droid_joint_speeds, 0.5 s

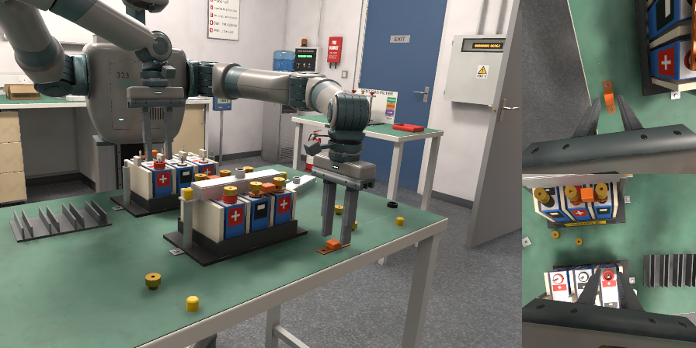R joints 123 18 -110 129 -78 66 -76, 444 -31 142, 14 1 -99, -1 -100 -1, 37. L joints 90 22 -94 48 -88 87 -53, 802 253 33, 0 0 -100, -98 -20 0, 40. Torso joints 649. Base. Camera 1440 -287 378, -85 46 -26, 47 88 5

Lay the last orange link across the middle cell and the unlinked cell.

[-0.15, 0.14, -0.07, -0.65, 0.15, 0.18, -0.80, 0.66, -0.02, -0.01, 0.00, -0.02, 0.00, -0.02, -0.01, 0.84, 0.000, 0.000, 0.000, 0.000]
